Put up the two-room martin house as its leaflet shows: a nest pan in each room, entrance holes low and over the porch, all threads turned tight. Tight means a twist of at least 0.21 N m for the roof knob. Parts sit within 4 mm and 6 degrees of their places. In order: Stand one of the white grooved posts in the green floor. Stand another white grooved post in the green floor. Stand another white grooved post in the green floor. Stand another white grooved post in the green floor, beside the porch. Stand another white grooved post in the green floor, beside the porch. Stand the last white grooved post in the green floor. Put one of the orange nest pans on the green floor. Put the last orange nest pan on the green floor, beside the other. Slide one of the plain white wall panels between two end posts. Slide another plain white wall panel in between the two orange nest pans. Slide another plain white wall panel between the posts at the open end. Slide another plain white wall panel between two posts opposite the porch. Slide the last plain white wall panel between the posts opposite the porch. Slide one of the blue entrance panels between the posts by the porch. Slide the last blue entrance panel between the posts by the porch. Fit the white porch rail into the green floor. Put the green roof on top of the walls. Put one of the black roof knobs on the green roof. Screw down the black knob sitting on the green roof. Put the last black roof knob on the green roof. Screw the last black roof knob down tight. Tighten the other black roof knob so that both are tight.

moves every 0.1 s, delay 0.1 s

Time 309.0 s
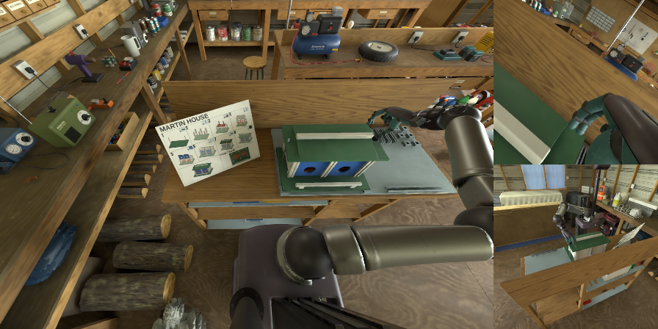C556 R645624383480596521477475594047t500510622i524572625m506572625r490540566l479539559e626585269 E500556

R508514479t527497501
R495504473t523501500
R484500473t517506499
R486499479t509510499
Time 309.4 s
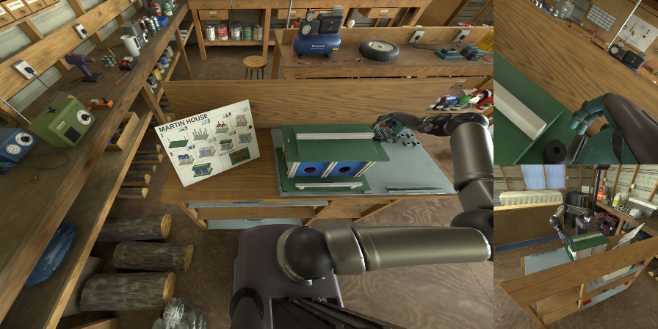C556 R649628378477595520477475594051t528506625i524572625m506572625r490540566l479539559e626587265 E500556

R495499485t489510500
R500500491t484508500
Rt486506500
Rt490504500
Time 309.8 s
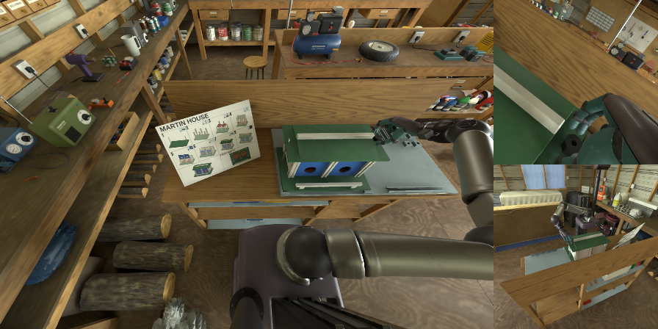C556 R646628372477595521478474594039t525518625i524572625m506572625r490540566l479539559e626586258 E500556

hold
Rt497501500
R501499501
R509499509
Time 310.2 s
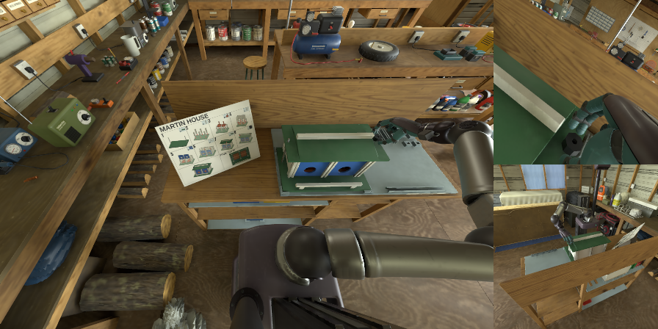C556 R646628372477595521478474594035t515522625i524572625m506572625r490540566l479539559e626586258 E500556

R516499519
R512500530
R499500534
R481499528e499500521
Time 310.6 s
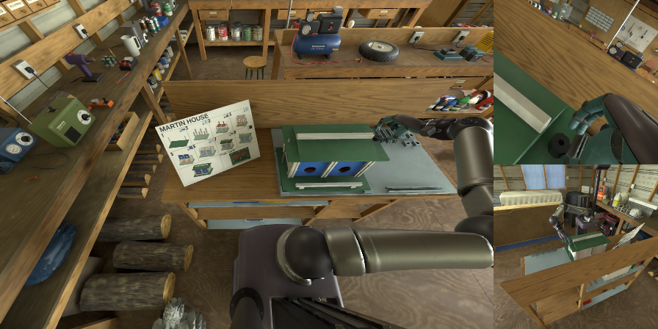C556 R650628377477595521478474594036t515521625i524572625m506572625r490540566l479539559e627588266 E500556

R471498518e498496505
R476498504e500497495
R488499495e500497492
R506500490t504498500e501502494
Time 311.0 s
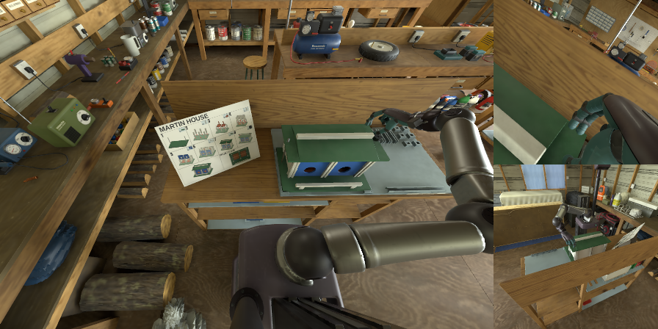C556 R645627385477595520478474594034t512523624i524572625m506572625r490540566l479539559e626587270 E500556

R517500488t504496500e502505498
R519500482t503493501
R514501475t501490501
R502502471t500486502
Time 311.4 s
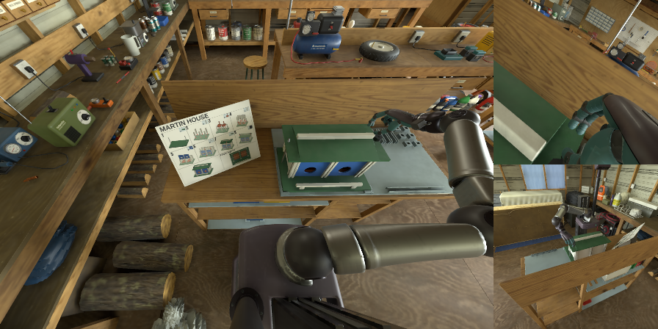C556 R647627382477595521478474594026t517531623i524572625m506572625r490540566l479539559e627588268 E500556

R489502472t502482503
R476501482t505481503
R470499496t509488502
R476499511t504498500
